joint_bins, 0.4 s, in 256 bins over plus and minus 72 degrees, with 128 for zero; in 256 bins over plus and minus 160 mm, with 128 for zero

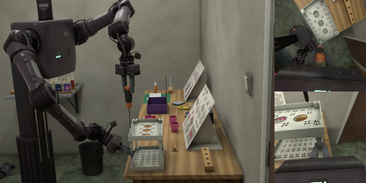R joints 47 23 -120 80 37 -40 -107, 491 -2 91, 79 32 -53, 38 -93 0, 12. L joints 115 9 -114 89 -71 25 66, 488 7 396, 0 1 -100, 97 -23 -1, 31. Torso joints 932. Base. Camera 1284 -1452 787, -45 86 -23, 89 45 -5

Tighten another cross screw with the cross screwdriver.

128 128 128 128 128 128 128 0 127 125 128 124 128 129 129 0 128 128 128 128
